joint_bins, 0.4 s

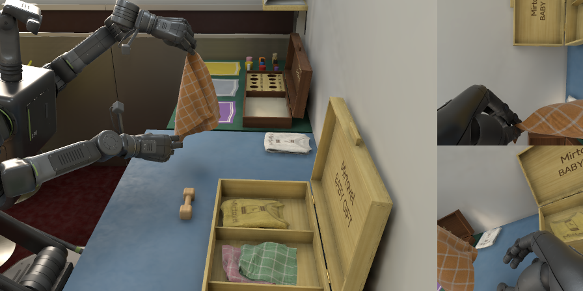R joints 108 62 -101 117 -123 18 -67, 545 -98 987, 11 91 -41, 99 -12 0, 29, tips 15 25 124, 23 69 126, 6 69 125, -10 40 66, -21 39 60. L joints 134 21 -87 89 57 -89 19, 599 97 1206, 51 58 -63, -83 52 -19, 0, tips 17 -42 125, 25 -49 125, 6 -43 123, -10 -43 56, -22 -42 51. Torso joints 184. Base. Camera 796 -1199 1561, -8 88 -47, 100 8 -1

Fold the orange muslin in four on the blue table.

155 111 81 106 184 79 85 85 128 128 128 128 128 128 128 128 128 128 128 128 128 128 128 118 154 141 147 139 159 101 0 128 128 128 128 128 128 128 128 128 128 128 128 128 128 128 130 128 128 128
